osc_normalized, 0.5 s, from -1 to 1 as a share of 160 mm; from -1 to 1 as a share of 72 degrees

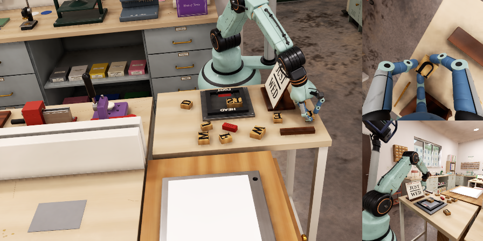R 446 377 27, -7 33 -94, 21 -92 -34, 34, tips 0 -19 142, 27 9 145, -26 9 145. Base. Camera 1793 238 904, -80 -22 -55, -20 97 -10

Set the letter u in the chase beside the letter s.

[0.067, -0.171, 0.220, -0.031, -0.055, 0.210, 0.73, 0.000, 0.000, 0.000, 0.000, 0.000, 0.000, 0.000, 0.000, 0.000, 0.000, 0.000, 0.000]
